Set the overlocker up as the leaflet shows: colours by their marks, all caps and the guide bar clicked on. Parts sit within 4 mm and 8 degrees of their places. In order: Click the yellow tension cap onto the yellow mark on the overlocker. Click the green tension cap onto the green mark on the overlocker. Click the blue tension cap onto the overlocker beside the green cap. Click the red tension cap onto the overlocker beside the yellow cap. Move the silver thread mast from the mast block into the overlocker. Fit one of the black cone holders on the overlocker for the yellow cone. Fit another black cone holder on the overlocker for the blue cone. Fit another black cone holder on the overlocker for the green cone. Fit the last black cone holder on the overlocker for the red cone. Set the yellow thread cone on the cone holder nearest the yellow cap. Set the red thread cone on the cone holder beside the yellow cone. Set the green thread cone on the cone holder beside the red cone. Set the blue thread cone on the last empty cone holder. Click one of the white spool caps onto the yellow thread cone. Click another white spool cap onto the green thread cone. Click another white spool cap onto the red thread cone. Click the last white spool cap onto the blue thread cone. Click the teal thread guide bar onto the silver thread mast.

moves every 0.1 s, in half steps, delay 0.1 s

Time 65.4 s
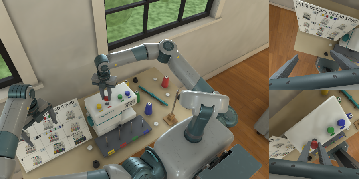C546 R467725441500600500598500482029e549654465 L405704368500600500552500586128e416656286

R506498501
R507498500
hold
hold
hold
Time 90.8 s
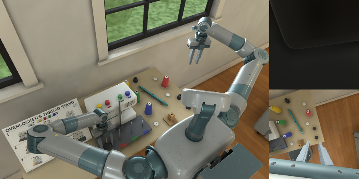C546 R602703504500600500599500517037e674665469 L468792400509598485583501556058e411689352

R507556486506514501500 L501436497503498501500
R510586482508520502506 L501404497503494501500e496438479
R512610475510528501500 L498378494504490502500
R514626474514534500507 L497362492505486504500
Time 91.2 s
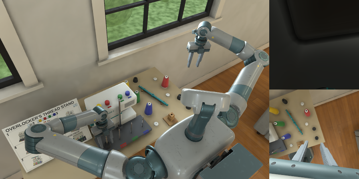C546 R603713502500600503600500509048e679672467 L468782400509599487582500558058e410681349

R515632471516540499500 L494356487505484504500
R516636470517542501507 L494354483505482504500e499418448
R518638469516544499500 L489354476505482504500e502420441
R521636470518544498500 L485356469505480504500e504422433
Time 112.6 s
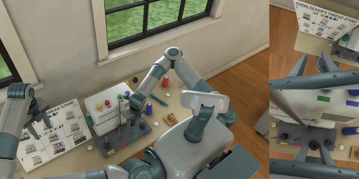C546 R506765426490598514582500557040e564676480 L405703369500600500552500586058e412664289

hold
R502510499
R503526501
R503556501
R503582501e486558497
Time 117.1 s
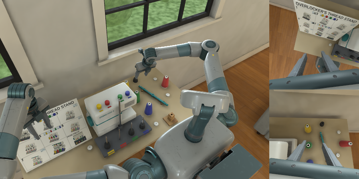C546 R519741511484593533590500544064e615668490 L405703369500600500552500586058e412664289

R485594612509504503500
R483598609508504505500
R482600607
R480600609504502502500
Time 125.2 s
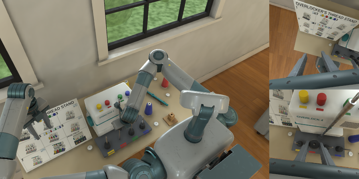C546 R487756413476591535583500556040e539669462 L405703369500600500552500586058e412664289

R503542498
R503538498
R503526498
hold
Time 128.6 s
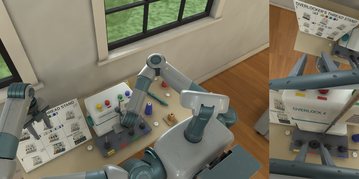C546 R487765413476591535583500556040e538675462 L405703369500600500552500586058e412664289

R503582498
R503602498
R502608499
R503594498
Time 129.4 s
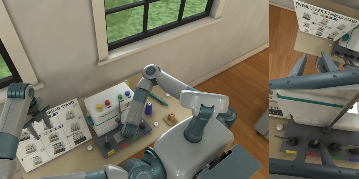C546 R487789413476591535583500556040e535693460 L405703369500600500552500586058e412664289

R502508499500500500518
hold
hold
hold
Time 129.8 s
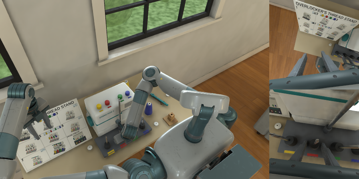C546 R487792413476591535583500556058e535695460 L405703369500600500552500586058e412664289

R504496499
R504484499
R504464499
R503430501
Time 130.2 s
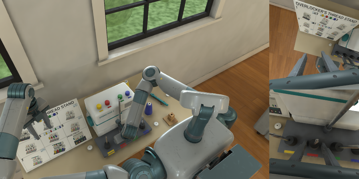C546 R487791413476591535583500556058e535694460 L405703369500600500552500586058e412664289

R503398501
R508372502e515400509
R512356504 Le501496502
R518348510499498498500
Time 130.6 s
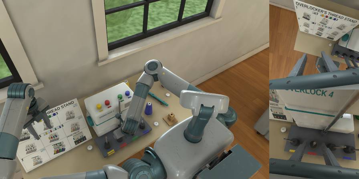C546 R487775413476591535583500556058e536685461 L405703369500600500552500586058e412664289

R522346512
R531350518498498497500
R538354525496496498503
R547360539495496496500
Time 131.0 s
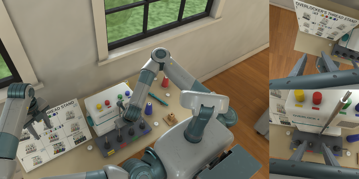C546 R491749416476591533582500558061e546662465 L405703369500600500552500586058e413663289

R557370554495496496500
R564388576494496494500
R567408595494496494504
R558430615494496494500
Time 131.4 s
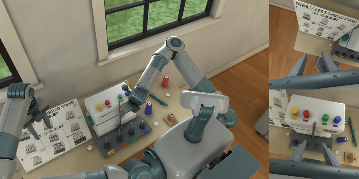C546 R499732425477593530580500559065e559653471 L405703369500600500552500586058e413663289

R549448630494496494503
R532464641494494494500e632516552
R520474647494494494500
R508484648495494496500
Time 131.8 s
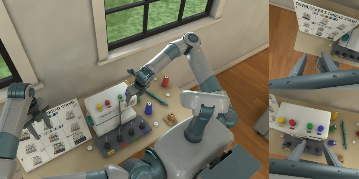C546 R506724445479594526579500562068e582652481 L405703369500600500552500586058e413663289

R500490650495496496504
R491496651495496496500
R484502651495496496500
R479508650497494495500e512532511
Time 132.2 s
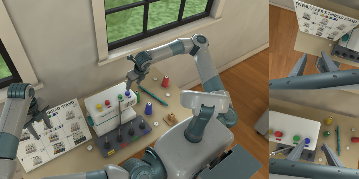C546 R505722468481596522577500564072e596657486 L405703369500600500552500586058e413663288

R473516649497494495500e495530508
R468524645497494495500
R463534641497494495500
R459550634497496495500
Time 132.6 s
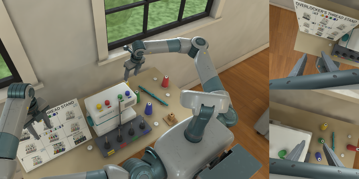C546 R500726495484597517574500567072e596664488 L405703369500600500552500586058e413663288

R459568627497496495500
R462588613498496497500
R469604599498496497500
R478620586498496497500
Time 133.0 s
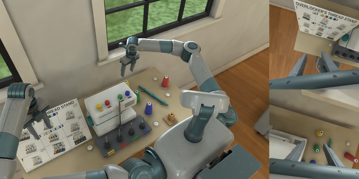C546 R494736512486598514573500568072e589670488 L405703369500600500552500586058e413663288

R488628577498496497500
R495630570
R502624561
R505602547
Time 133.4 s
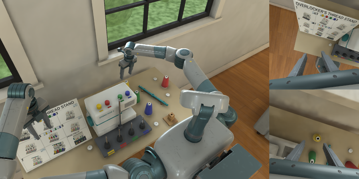C546 R492755524488599512572500570072e581682488 L405703369500600500552500586058e413663288

R504574531
R504542517
hold
hold
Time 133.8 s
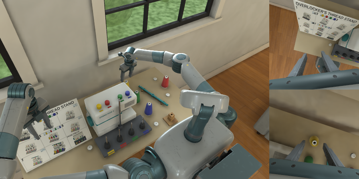C546 R492767530488599512572500570072e579691487 L405703369500600500552500586058e413663288

hold
hold
R503510501
R503524501
R503548501
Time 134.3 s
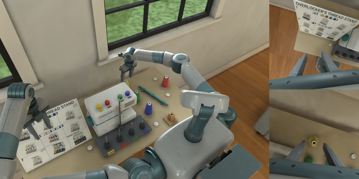C546 R492768530488598513572500570072e579691487 L405703369500600500552500586058e413663288

R503566501
R503578501
R503576501
R503562501
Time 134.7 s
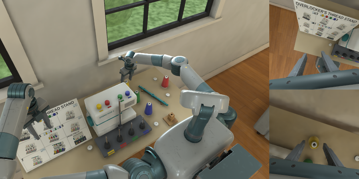C546 R492777530488598513572500570072e577697486 L405703369500600500552500586058e413663288

R503546498500498500500
R503526498
hold
R502502499
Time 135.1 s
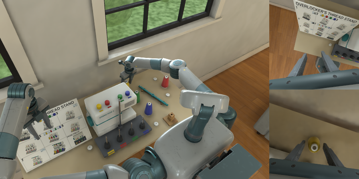C546 R492786530488599512571500570072e576702485 L405703369500600500552500586058e413663288

R502500499501500502460
R502498499500500500460
R503498498500500500460
R503498498500500500490
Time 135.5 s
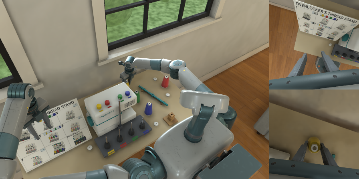C546 R492786530488598513571500570048e576702485 L405703369500600500552500586058e413663288

R503496498500500500490
R502484499500500500490
R502464499
R501428497
R500396493
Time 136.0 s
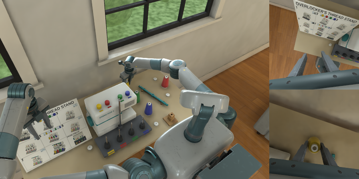C546 R492785530488599512571500570048e576701486 L405703369500600500552500586058e413663288

R497368485
R494354476e502418503 Le499498506
R490350466e499412498
R487350458
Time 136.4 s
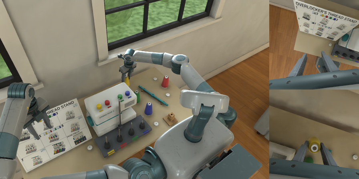C546 R491767529488598513571499570048e578691487 L405703369500600500552500586058e413663288

R482354447498496501500
R478358438498490501500
R475364428500486500500
R471370419500484500500
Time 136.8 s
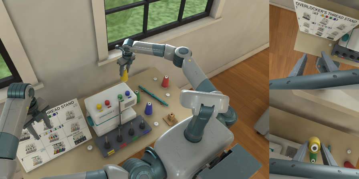C546 R488744521488598512570500572048e579677486 L405703369500600500552500586058e413663288

R469378408500482500500
R467384398500480500500
R467394390500478500500
R468402382500478500500
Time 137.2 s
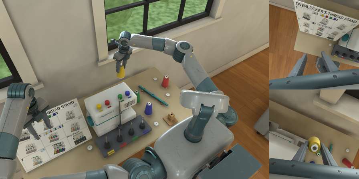C546 R483725508486598511563500578048e576666484 L405703369500600500552500586058e413663288

R467414373498478501500
R469424368497478499500
R471438361497478499500
R473448355499478498500
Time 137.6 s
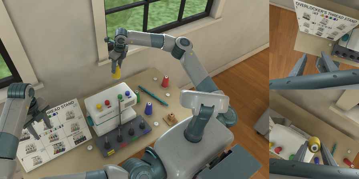C546 R477709486485598509552500586048e571656478 L405703369500600500552500586058e413663288

R477462351500476500500e460466469
R479474347500476500500e460470469
R483488346498478501500e459478470
R487500344498478501500e454488470
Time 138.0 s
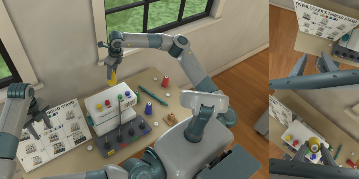C546 R472704463484598508541499591048e565651474 L405703369500600500552500586058e413663288

R489514345498478501500e451494470
R493526347500478500500
R496540352500480500500
R500552354497482499500
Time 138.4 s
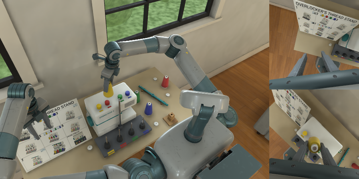C546 R470705441483598506531499595048e560650470 L405703369500600500552500586058e413663288

R504568364497482499500
R508582370497484499500
R508598385500488500500
R507610397500492500500e442548473
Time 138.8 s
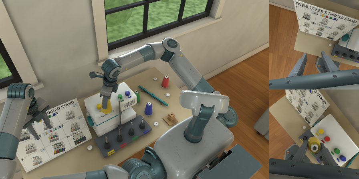C546 R470717417483599504521500598048e549654465 L405703369500600500552500586058e413663289

R501616413e445552474
R496616428
R491596449
R493570467
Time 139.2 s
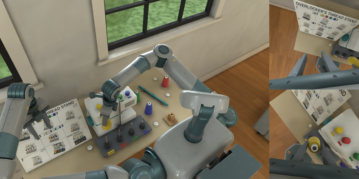C546 R469736404484599504518499598048e540663460 L405703369500600500552500586058e413663289

R495540482
R499518491
hold
hold
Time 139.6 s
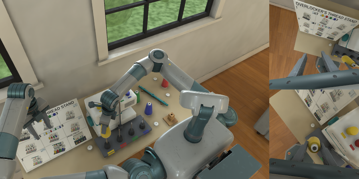C546 R468743401483599503518500598048e538665459 L405703369500600500552500586058e413663289

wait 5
R503496501
hold
hold
R504512502
R504528502
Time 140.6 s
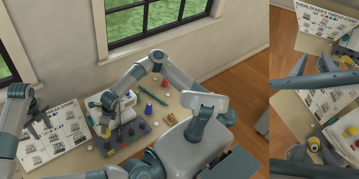C546 R468743401483599503518500598048e538666459 L405703369500600500552500586058e413663289

R506554501
R504576499
R503596498
R503610498
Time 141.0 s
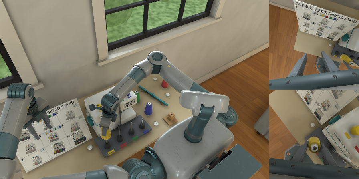C546 R468750401483599503518500598048e537670460 L405703369500600500552500586058e413663289

R502616499
R503612501
R504592499
R504570499
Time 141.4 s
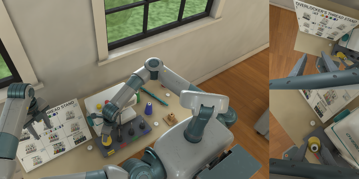C546 R468768401484599503518500598048e535681460 L405703369500600500552500586058e413663289

R504548499
R503534498
R503522498
R503512501500500500516
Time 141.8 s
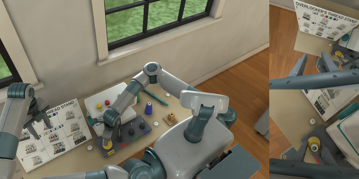C546 R468778401483599503518500598048e535688460 L405703369500600500552500586058e413663289

R503504501
hold
hold
R502494499
